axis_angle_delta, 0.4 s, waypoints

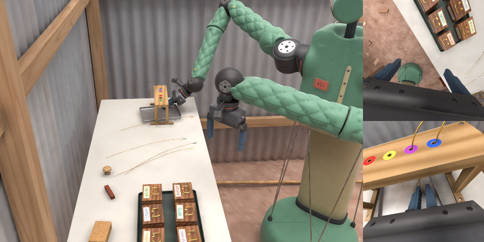R 345 -795 824, 57 -56 -60, -71 -71 0, 12. L 782 -115 1092, 0 0 -100, 0 -100 0, 110. Camera 1665 442 1740, -67 -56 -49, -65 76 0

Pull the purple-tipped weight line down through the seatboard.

right position: -1.2 2.4 1.9; rotation: 0.69 0.73 0.00 4.5
left position: 0.0 0.0 0.0; rotation: -0.73 -0.68 0.02 0.1
